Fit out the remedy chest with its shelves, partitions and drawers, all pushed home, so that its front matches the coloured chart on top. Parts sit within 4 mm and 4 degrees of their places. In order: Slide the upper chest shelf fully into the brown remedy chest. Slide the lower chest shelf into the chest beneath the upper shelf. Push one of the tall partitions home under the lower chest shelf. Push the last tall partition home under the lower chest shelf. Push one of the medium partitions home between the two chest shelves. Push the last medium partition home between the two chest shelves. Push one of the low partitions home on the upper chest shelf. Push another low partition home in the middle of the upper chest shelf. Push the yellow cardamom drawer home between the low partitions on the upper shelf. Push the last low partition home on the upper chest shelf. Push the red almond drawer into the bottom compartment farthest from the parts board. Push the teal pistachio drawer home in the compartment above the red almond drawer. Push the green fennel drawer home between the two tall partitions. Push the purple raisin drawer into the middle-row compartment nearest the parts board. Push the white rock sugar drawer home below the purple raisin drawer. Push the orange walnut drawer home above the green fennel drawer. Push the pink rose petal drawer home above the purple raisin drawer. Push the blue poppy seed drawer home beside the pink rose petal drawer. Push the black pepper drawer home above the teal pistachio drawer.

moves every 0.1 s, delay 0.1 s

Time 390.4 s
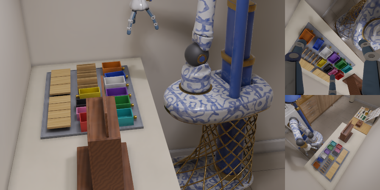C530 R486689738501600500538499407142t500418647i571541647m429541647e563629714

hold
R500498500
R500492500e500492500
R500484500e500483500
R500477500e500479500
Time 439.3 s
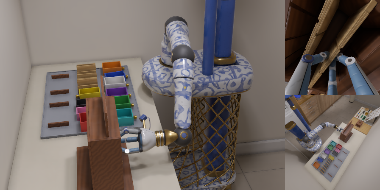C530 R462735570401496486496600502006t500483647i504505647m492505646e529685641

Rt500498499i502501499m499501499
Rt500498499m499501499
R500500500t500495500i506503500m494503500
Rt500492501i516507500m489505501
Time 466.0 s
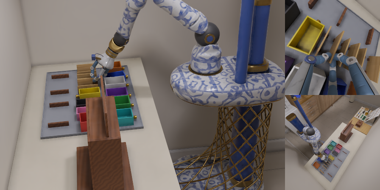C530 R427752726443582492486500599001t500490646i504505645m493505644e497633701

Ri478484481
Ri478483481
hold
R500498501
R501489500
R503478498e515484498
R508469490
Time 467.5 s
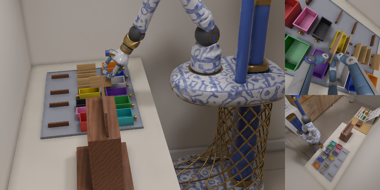C530 R448735697442581492487500599000t500490646i504505645m494505644e523614687

R534501448e534499465
R532501445e537502465
R531500445e539504466
R530500444
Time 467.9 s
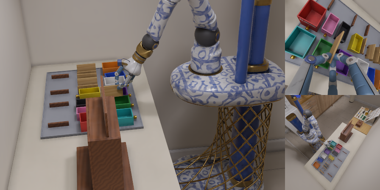C530 R464736671443582493487499599000t500490646i504504645m494505644e542614668

R528501443
R527501442
R525500441
R524500441
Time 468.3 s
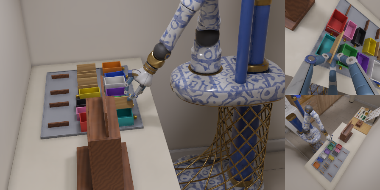C530 R476736645443582493487499599000t500490646i504504645m494505644e560619654

R522501441
R521501440t499522486i481481482
R519500440e529525481
R517500440499500501500t499521487e522526482
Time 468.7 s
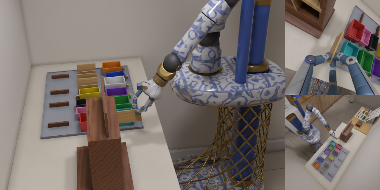C530 R484736618443582493487499599000t500490646i504504645m494505644e576630644

R516501440
R514501439
R513501439
R512501440
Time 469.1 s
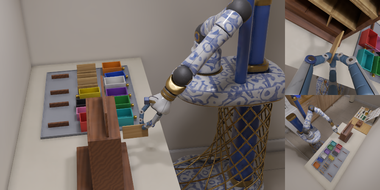C530 R490737591442581494487499599000t500490646i505504645m494505644e581643635

R510500443
R507500453
R504500464t499522486i481480482
R496499476
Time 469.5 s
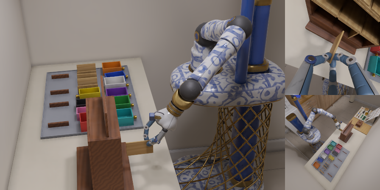C530 R494737568442581494487498599000t500490646i505504645m494505644e579655628

R490499486
R492499494
hold
Rt499522486
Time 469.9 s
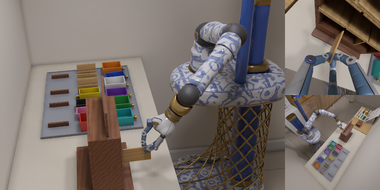C530 R491737563442581493487499599000t500490646i505504645m494505644e575658627

R499500500t499522486
Rt499522486i482480482
Rt499522486
R498500501499500500500t499522486
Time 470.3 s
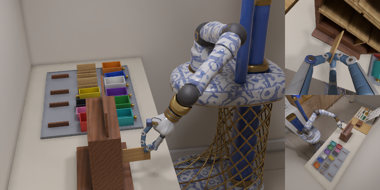C530 R491737563442581493487499599000t500490646i505504645m494505644e575658627

R496501501498501499500t499522486
R495502501498501499500t499522486i482480483
R495502500498501500500t499522486
R495501500498501500500t499522486
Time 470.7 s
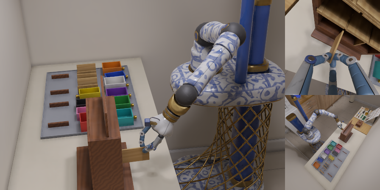C530 R489738563442581492488502599000t500490646i505504645m494505644e574657626

R494500500t499522486
R494500500t499522486
R494500499t499522486
R493500499t499522486
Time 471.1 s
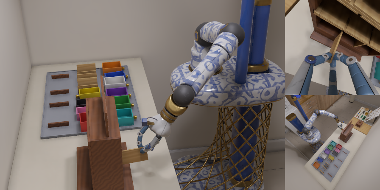C530 R487738563442581491489503599000t500490646i505504645m494505643e572657626

R500500501t498522486i482479483
Rt498522486
Rt498522486
Rt498522486
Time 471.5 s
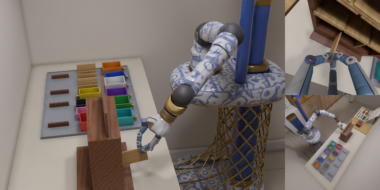C530 R487738563442581491489503599000t500490646i505504646m495505643e572657626

Rt498522486
Rt498522486
R501500500t498522486
R506500501t498522486
R510500502t498522486
R507500502t498522486
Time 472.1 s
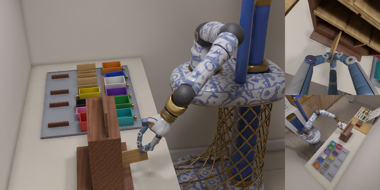C530 R489738563442581491489503599000t500489646i506504646m495505643e575657627

R502500501t498522486
Rt498522485
Rt498522485
Rt498522485
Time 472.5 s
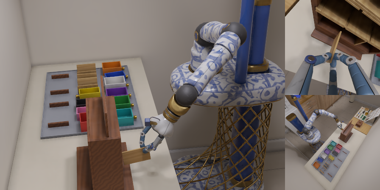C530 R490738563442581491489503599000t500489646i506504646m495505643e575657627

Rt498522486
R501501500499501502500t498522486
R503502501497502506500t498523486
R502502501497502509500t498523486
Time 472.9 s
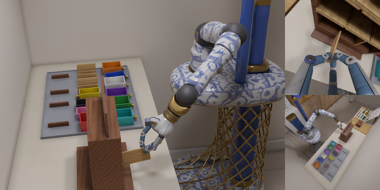C530 R490739563440580491490504599000t500489645i506503646m495505643e578659627

R499502501497502510500t498523486
R498501500497501508500t498523486
Rt498523486
Rt498523486
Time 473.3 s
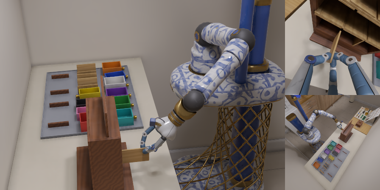C530 R490739563431572489491507599000t500489646i506503646m496505643e584664626

Rt498523486i482480483
Rt498523486
R500501501499500501500t498523486
R499502502498500503500t498523486
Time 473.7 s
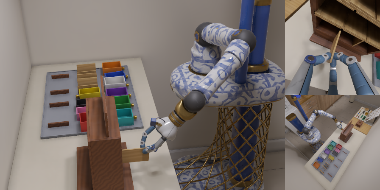C530 R490739563430571489491507599000t500489646i506503646m496505643e585665626

R497501501498500504500t498523486e509511500
R496501500498500503500t498523486
R495500500t498523486
R494500500t498523486
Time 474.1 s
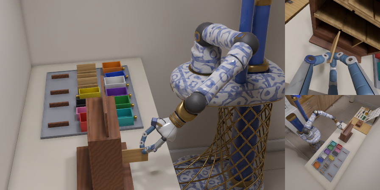C530 R489740564427567487491509599000t500489646i506503646m496505643e587667626

R493500499t498523486i481481483m518487485
R493500499t498523485
R500500500t498523485
Rt498523485
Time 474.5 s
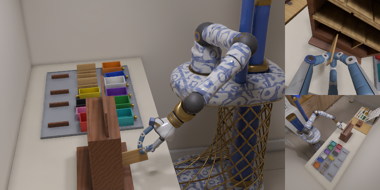C530 R487739563427568487491509599000t500489646i506503646m497505642e586667626

Rt498523486i480481482
Rt498523486
Rt498523486
Rt498523486i480482482
Rt498523486
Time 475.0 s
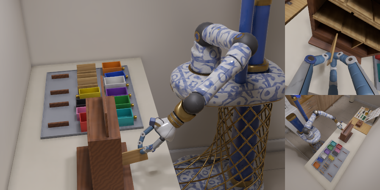C530 R488739563427567487491509599000t500489646i507503646m497505642e586668626

R503501502t498523486
R509501503t498523486
R509500502t498523485
R504499500t498523485
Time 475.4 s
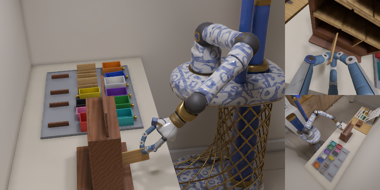C530 R490740564427567487491509599000t500489646i507503646m497505642e588668627

Rt498523486i479482482
Rt498523486
Rt498523486
Rt498523485i479483482
Rt498523485e496494500
Rt498523486e492487501
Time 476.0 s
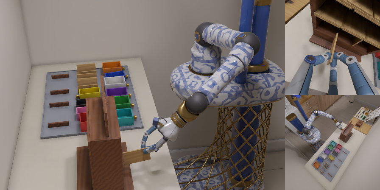C530 R491740564427567487491509599000t500489646i507503646m497505642e589668627

R501500500t498523486e492487501
R508500503t498523486
R514498506498499499500t498523486
R511497515494498495500t498523486e505474512
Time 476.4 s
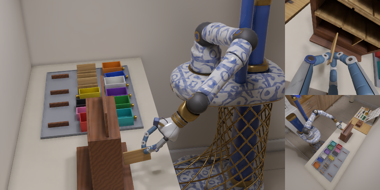C530 R492740564427567487491509599000t500489646i507503646m497505642e587663628

R504495524489497492500t498523485
R498493535484496488500t498523485
R494492545480494485500t498523486
R491492548479494484500t498523486e418424541
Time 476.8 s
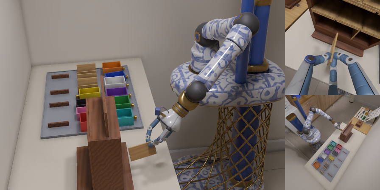C530 R495738576438572468487531594000t500489646i507503646m497505642e579638639

R492490545479494485500t498523486i479484482
R499485536480495489500t498523486
R509482527482496493500t498523485e452474540
R520482510489499500500t498523486e489486522
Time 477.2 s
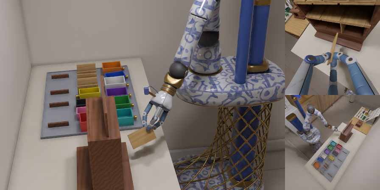C530 R495733594454567441488561578000t500489646i507503646m497505642e549618658

R526482492497503508500t498523486i478484482e527495504
R533483480502506514500t498523486e550502493
R535483477503508516500t498523486e559508490
R528488474505509517500t498523486
